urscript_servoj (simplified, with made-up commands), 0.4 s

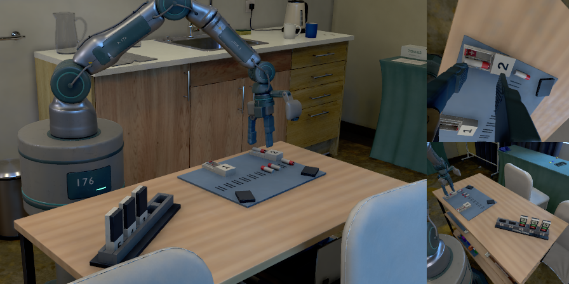R joints -68 47 86 -11 41 146, 304 597 67, 16 6 -99, 92 34 17, 57. Torso joints 124. Base. Camera 1773 -577 697, -80 51 -32, 53 84 2
servoj([-1.1878, 0.8159, 1.5046, -0.1942, 0.7094, 2.5447])
rq_move(94)
set_torso([0.124])
set_base([0.000, 0.000, 0.0000])

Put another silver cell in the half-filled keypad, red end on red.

servoj([-1.0553, 0.8576, 1.4380, -0.1708, 0.7338, 2.4892])
set_base([0.000, 0.000, 0.0001])
